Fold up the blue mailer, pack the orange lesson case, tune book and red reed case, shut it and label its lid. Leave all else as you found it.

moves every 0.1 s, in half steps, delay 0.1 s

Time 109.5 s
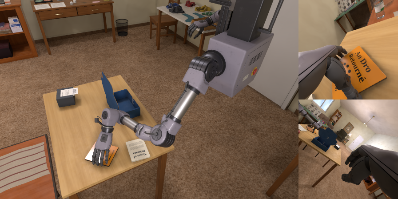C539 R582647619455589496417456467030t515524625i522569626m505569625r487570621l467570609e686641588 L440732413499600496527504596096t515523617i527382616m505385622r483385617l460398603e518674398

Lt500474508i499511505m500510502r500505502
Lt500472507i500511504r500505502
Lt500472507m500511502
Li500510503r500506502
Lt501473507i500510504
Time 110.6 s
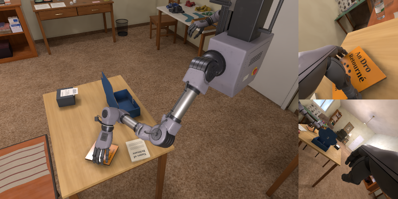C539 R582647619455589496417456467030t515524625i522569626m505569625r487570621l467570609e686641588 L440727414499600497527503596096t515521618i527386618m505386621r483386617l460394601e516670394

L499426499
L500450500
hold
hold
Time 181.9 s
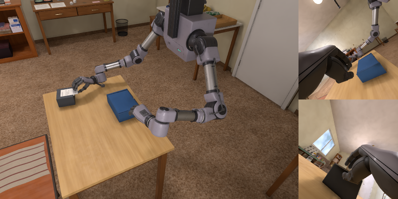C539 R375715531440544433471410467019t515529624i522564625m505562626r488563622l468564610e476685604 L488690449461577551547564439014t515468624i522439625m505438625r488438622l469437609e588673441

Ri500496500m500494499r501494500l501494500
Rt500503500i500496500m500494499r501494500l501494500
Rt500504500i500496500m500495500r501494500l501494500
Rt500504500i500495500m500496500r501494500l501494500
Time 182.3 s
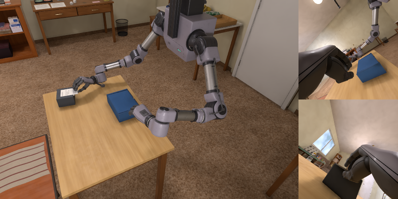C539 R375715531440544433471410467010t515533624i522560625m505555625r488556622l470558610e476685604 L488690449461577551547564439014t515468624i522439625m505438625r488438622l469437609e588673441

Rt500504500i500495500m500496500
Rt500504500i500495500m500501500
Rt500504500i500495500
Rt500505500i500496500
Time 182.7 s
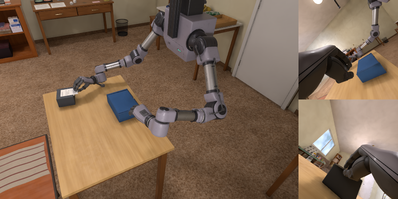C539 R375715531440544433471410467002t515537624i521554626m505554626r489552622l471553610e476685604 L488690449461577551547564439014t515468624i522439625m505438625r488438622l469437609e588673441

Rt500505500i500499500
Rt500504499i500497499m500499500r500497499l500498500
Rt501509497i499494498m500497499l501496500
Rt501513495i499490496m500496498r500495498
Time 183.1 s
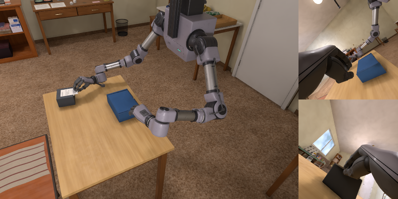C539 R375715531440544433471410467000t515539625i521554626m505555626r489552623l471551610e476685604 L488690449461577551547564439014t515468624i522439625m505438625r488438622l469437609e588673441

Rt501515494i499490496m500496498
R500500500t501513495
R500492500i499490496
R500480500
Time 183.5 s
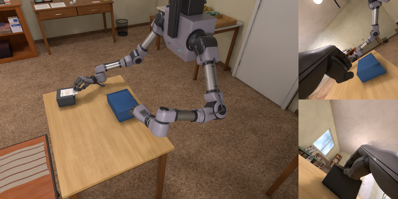C539 R375713531440544433471410467000t515541624i521553626m505553625r489550622l472549610e477685604 L488690449461577551547564439014t515468624i522439625m505438625r488438622l469437609e588673441

R500466500
R502452501
R502442501
R500434500
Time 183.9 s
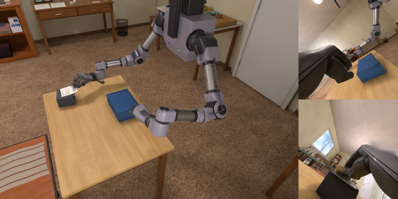C539 R375704531441544433471410467000t515542623i521552625m505554625r489548621l472549610e480687607 L488690449461577551547564439014t515468624i522439625m505438625r488438622l469437609e588673441

R498426499
R500426500
R500452500
hold
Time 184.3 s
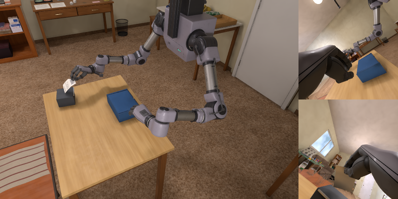C539 R374690531440544433471410467000t515542623i521552625m505554625r489548621l472549610e482689607 L488690449461577551547564439014t515468624i522439625m505438625r488438622l469437609e588673441

hold
hold
R524494492500488500500
R548490486500474500500
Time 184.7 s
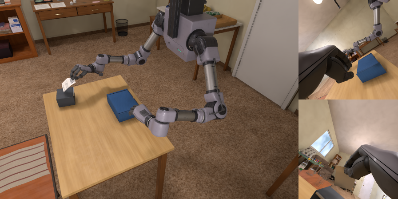C539 R376689530443544431472410466000t515542623i521552625m505554625r489548621l472549610e483689607 L487690449461577551547564439014t515468624i522439625m505438625r488438622l469437609e588673441

R556490484500468500500
R554488483500466500500t503510496
R554486483500466500500
R549488485498470499500
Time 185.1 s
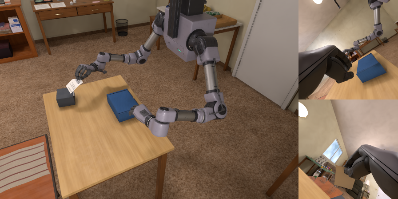C539 R389687526461544419481410460000t515542623i521552625m505554625r489548621l472549610e483689611 L488690449461577551547564439014t515468624i522439625m505438625r488438622l469437609e588673441

R530494491498480499500
R511498497500492500500
hold
hold
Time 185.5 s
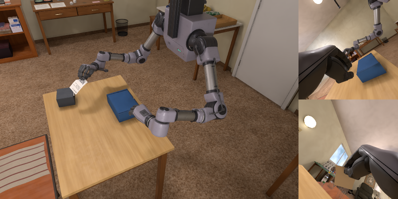C539 R393686525468544416485410459000t515542623i521552625m505554625r489548621l472549610e483688612 L488690449461577551547564439014t515468624i522439625m505438625r488438622l469437609e588673441

B499499501
B498492510
B496480527
B493468544
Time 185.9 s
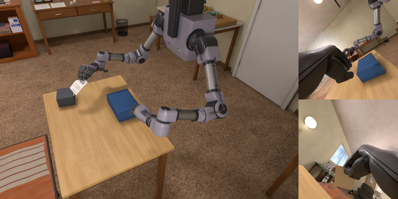C539 R394686522471543415486410459000t515542623i521552625m505554625r489548621l472549610e480688613 L491690449460577550549564441014t515468624i522439625m505438625r488438622l469437609e591673446

B491459555
B491454561
B492457559
R498498499 B492463551
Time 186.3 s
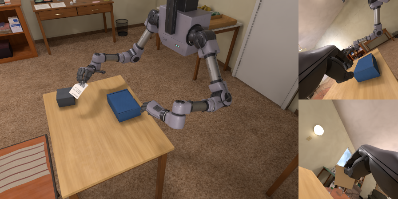C539 R396686514485544411492410457000t515542623i521552625m505554625r489548621l472549610e469688615 L503690457452577543557564449014t515468624i522439625m505438625r488438622l469437609e601673465

B494475535
B498489516
hold
hold
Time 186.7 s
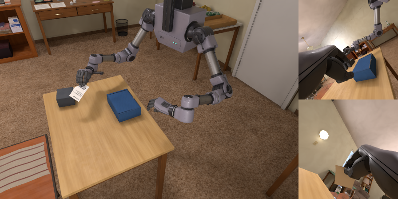C539 R398686509493544410496410456000t515542623i521552625m505554625r489548621l472549610e459688617 L509690462449577539562564455014t515468624i522439625m505438625r488438622l469437609e608673482

hold
hold
hold
hold
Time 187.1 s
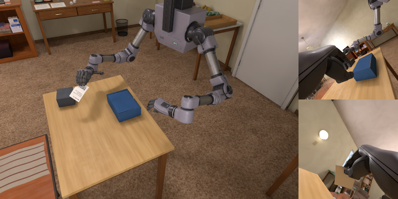C539 R398686509492544410496410456000t515542623i521552625m505554625r489548621l472549610e460688616 L509690461449577539562564454014t515468624i522439625m505438625r488438622l469437609e608673481

R531502499500482500500 L465510517504510501500
R562506501500464500500 L430522536509518505500
R569506502500458500500 L411526548510522507500
R571504501500458500500 L415524546510522507500
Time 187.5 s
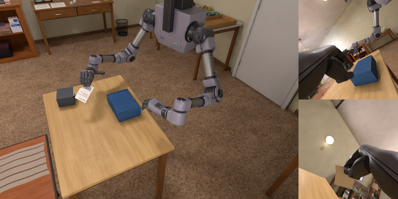C539 R409687509510544411505410457000t515542623i521552625m505554625r489548621l472549610e459688616 L497694468451573548554569452014t515468624i522439625m505438625r488438622l469437609e589682486

R578506496500456500500 L419524542509522505500
R576506498500456500500 L419524539509520505500
R576506498500456500500 L416524542510520507500
R576506498501456499500 L422522542509520505500
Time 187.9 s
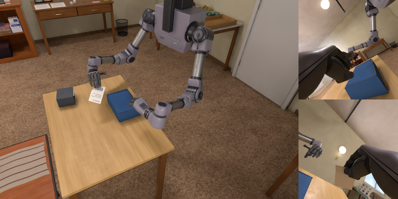C539 R424688508534544417517410460000t515542623i521552625m505554625r489548621l472549610e460688612 L481698476456567560544574449014t515468624i522439625m505438625r488438622l469437609e569686490

R575506496501456499500 L454512525504512501500
R575506496500456500500 L486504506
R580506493500456500500 L501500499500500500500
R579508495500456500500t502509497i499491496m500496498
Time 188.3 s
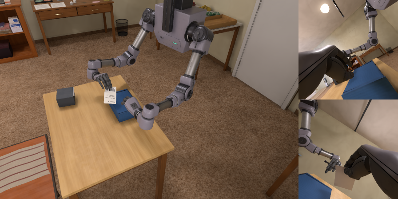C539 R444690508562544434530410468000t515542623i521552625m505554625r489548621l472549610e462688600 L473701481460564565539577449014t515468624i522439625m505438625r488438622l469437609e554684493

R575506496500456500500
R569504497500460500500
R545502496500476500500
R516502498
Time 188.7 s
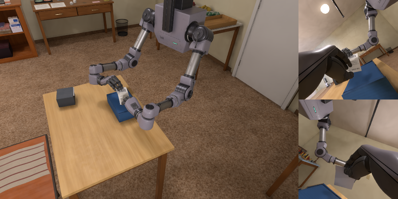C539 R458691508576543452537410477000t515541623i521551625m505553625r489548621l472549610e465687592 L473700481460564565539577449014t515468624i522439625m505438625r488438622l469437609e555684493

hold
hold
hold
hold
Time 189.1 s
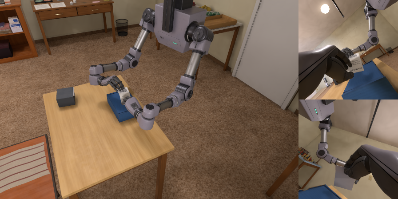C539 R458691508577544453537410478000t515541623i521551625m505553625r489548621l472549610e466687590 L473700481460564565539577449014t515468624i522439625m505438625r488438622l469437609e555684493

hold
R500500497 L500500497
hold
hold
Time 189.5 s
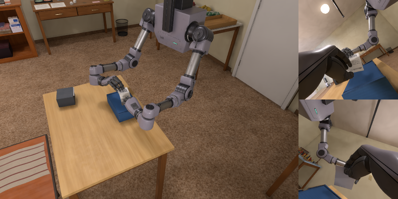C539 R458691508577543453537410478000t515541623i521551625m505553625r489548621l472549610e466687590 L473700481460564565539577449014t515468624i522439625m505438625r488438622l469437609e555684493

hold
hold
R499514510500494500500
R495530520500488500500
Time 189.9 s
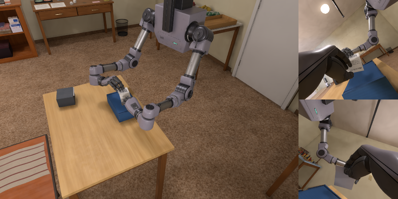C539 R458692509578543454538410479000t515541623i521551625m505553625r489548621l472549610e466686590 L473700481460564565539577449014t515468624i522439625m505438625r488438622l469437609e555684493

R491536521
R489536520501496501500 L496502507
R491538519 L483514536
R492538517 L467526565
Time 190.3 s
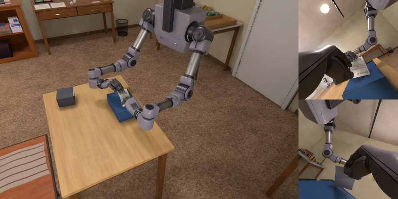C539 R457699513579544458539410480000t515541623i521551625m505553625r489548621l472549610e463685590 L473701482460564565539577449014t515468624i522439625m505438625r488438622l469437609e554684493

R491538519 L457528580
R491538516 L457528580
R492540512 L464530568
R495538511t502507498i499493498m500497499 L473534549
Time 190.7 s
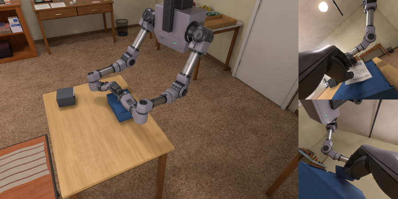C539 R455709517579544458539410480000t515541624i521551625m505553625r489548621l472549610e461684590 L463708501460564565539577449014t515468624i522439625m505438625r488438622l469437609e548689508

R497520506503500503500t501502499i500498499m500499499 L482540530
R501500501504500507500t499500500i500500499m500501500 L489542517
R503490500503500508500t499500500m500503501r500501500l500501500 L497530509
R503490503505500510500i500500499m500503501r500502500l500502500 L500520508t498512504
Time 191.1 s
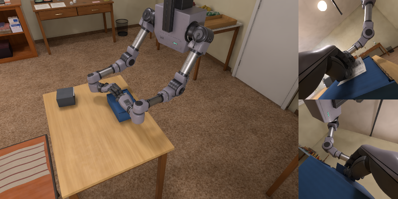C539 R455710517578548459542412478000t515539624i521554625m505553624r489548621l472549610e461684590 L460714504459564565538577449001t517455620i522439625m505438625r488438622l469437609e545689511

R499492510506500511500t500500499 L500514508t497518505
R496496516506500511500t500499499i500502500m500504500r500504500l499504500 Lt497522506
R492498520507500513500t501496499i501508501m500506500r499508500l499503499 L502510507t497525506
R491498521507502513500t501497499r499508500l499507500 Lt496528506
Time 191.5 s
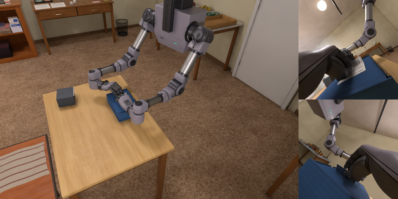C539 R454710519573556461550417474010t513532625i521556625m505558625r489553621l471552609e463686593 L460714505459564565538577449000t517454620i522439625m505438625r488438622l469437609e545689511

R489496520507514510500t502499498r499509501l498509500 L504510501t496531506
R491498519504526507500t503501499l498509500 Lt496533506
R495498517503532503500t504502499 L507510498t495535506
R495498517503536503500m500501500 L507510498t495538505
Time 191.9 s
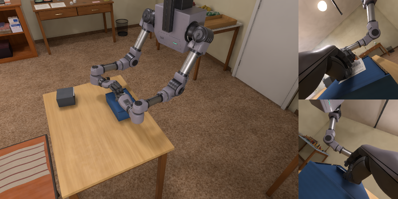C539 R453710521563561452549421463017t513528624i522562626m505561625r488561622l469562609e468691604 L459714505459564565538577449003t517456621i522439625m505438625r488438622l469437609e545689511

R495498517503538503500t504503499 L506510500t495539505
R493498519503538503500t504504499 L507512501t494540504
R495498520503536503500t504504499 L507512501t494540503
R495496520504536501500 Lt494541502
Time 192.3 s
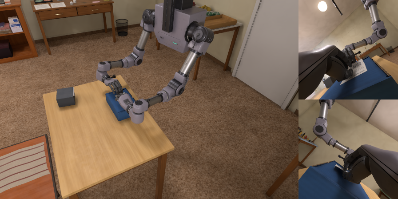C539 R451710522546564438538423449015t516532623i522562626m505562625r488562622l469563609e475695618 L459713505459563566538577449007t517461623i522439625m505438625r488438622l469437609e545689511

R493496516504536496500t500501501 L507516498t494540502
R490498513504532493500t498500501 L508516497
R493498510503520494500
hold
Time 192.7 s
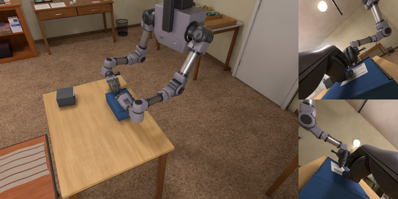C539 R449709526534564432524424440014t516532624i522562626m505562625r488562622l469563609e481696629 L459712505459563566538577449009t516463623i522439625m505438625r488438622l469437609e545689511

Lt494539502
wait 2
Lt493538501
R504502498 Lt493538501
hold
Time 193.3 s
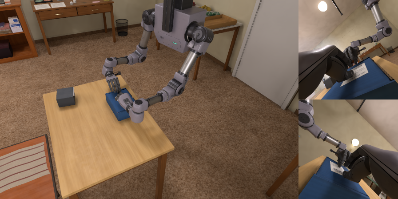C539 R449709525534564431523423440014t515532624i522562626m505562625r488562622l469563609e481696629 L459712505459563566538577449010t517464623i522439625m505438625r488438622l469437609e545689511

R504502498
Lt492538501
hold
Lt492538502
R500512506
R495534514 L507514496
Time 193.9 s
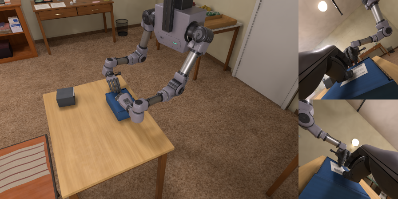C539 R449710525534564431523423440014t515532624i522562626m505562625r488562622l469563609e481696629 L459712505459563566538577449010t516463623i522439625m505438625r488438622l469437609e545689511

R495536517 L507512496499498499500
R499522510 L506512497
Rt498487504 L503512503t492535500
Rt498483505 L499512516
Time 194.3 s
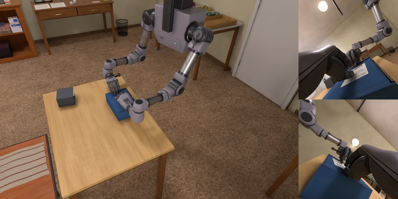C539 R448714527534564431523423440002t517544621i522562626m505562625r488562622l469563609e480696631 L459711505459563565539577450012t516466625i522439625m505438625r488438622l469437609e545689512

Rt498481505 L497514527t493532500
R503508503t497479505 L493516537t493529501
Rt497477505 L490518543t495527501
Rt497475505 L491520544t496525501
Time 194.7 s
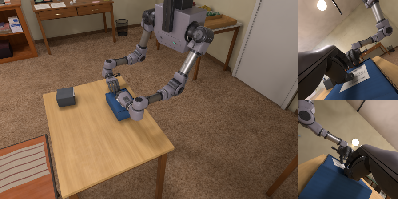C539 R448714527534564431523423440004t517542622i522562626m505562625r488562622l469563609e480695631 L457711509459564564539576449017t512471624i522439625m505438625r488438622l469437609e544690517

Rt496474505 L501520525t498524502
Rt496472504 L516518498t499524502
R503512506t495471504 L528518477t501523502
Rt495469504 L533516462
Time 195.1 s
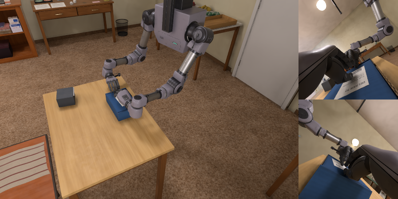C539 R448713527534564431523423441005t517541622i522562626m505562625r488562622l469563609e480696631 L457711511458564565538577449014t512468624i522439625m505438625r488438622l469437609e545690517

R504512504t495468504 L535514456t501525502
Rt495467503 L535514456t500525503
R507496501t495466503 L535514456
R513464498t494465503 L535514457
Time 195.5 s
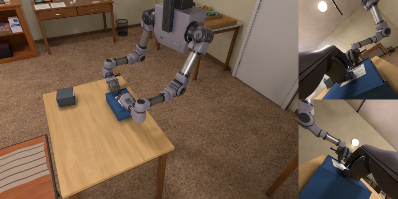C539 R448713527534563431523423441008t516539623i522562626m505562625r488562622l469563609e480696631 L462711504458564565538577449013t516467624i522439625m505438625r488438622l469437609e548690511

R525454479t495469502 L529512467
R537472449 L518512484t496526502
R543498431t500496499
R542524432t502510500 Lt496527502
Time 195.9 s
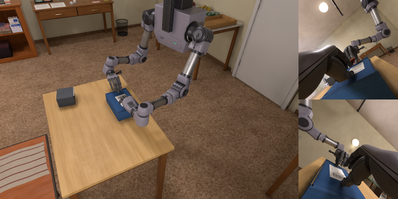C539 R453705520534564431523424440041t511505626i522562626m505562625r488562622l469563609e487698621 L466712498458563565538577450012t517466624i522439625m505438625r488438622l469437609e551689506

R531546452t504520499
R527568465t505527499 Lt497523502
R508502500499500499500t506520499i501506500m500506501r499506500l499507501 L508502500500500500500t497519502
R514492497497500497500t506502499i502516500m500514500r499512500l497515500 Lt497516502
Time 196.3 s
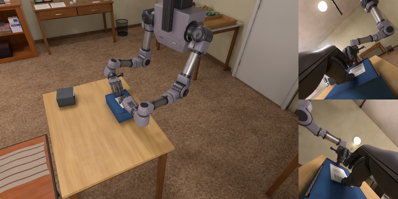C539 R454709515531569435525428435025t511521625i522562626m505562625r488562622l469563609e491699616 L467710495459565564539576448020t515474625i522439625m505438625r488438622l469437609e552689504

Rt506496499m500514500l497514500 Lt497515501
Rt501491500m500510500r499511500 Lt499513501
R496498504t499494500 Lt499512501
Rt498497500 Lt498510500
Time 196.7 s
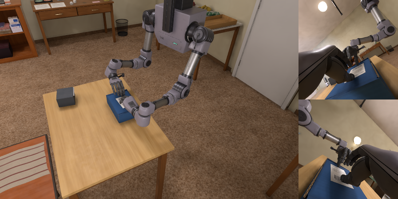C539 R456707514532568434525426437044t517518624i523577626m505577625r487576622l465578609e491699615 L467710495458565564539576448021t514475626i522439625m505438625r488438622l469437609e552689504

Rt499503500i500499500m500499500r500499500l500499500 Lt499508500
R501500499499500499500t499507500i500495500m500495500r500495500l501496500 L501512501t499507500
R504500493496498499500t500510500i499492500m500492500r501491500l502492500 L503514497501500499500t499506501
R507500490494498497500t500511500i499490500m500490500r501490500l502490500 L504514496504502498500t499505501
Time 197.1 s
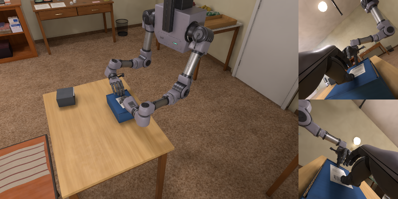C539 R456707514532567433524425438038t515521624i523574626m505575625r487575622l466576609e491699615 L468710494459565564539576448019t514472625i522439625m505438625r488438622l469437609e552689504

R507498490496498496500t500510500i499489500m500490500r501489500l502490500 L504514496t499506501
R511502483496500496500t500503500i499494500m500495500r500495500l501495500 L504514496t499507502
R516508474t500503500i500495500m500495500r500495500l501495500 L503514497
R518510470500500500500t500503499i500496499m500498499r500498500 L504514498
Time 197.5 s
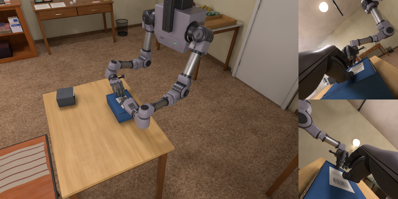C539 R458707511535563431523423441018t515531624i522564626m505564625r488564622l468565609e492699612 L468712493460564566539577449013t515466624i522439625m505438625r488438622l469437609e551688502

R518510470t500499500i500498500m500499500r500499500l500499500 L503514500
R512510481t500501500m500499500r500499500l500499500 L503514500t498514502
R505514494t500504499i500497499m500498500 L503516500t497516503
R500518503t500501500i500501500m500499500r500501500l500500499 L503514500t497519503
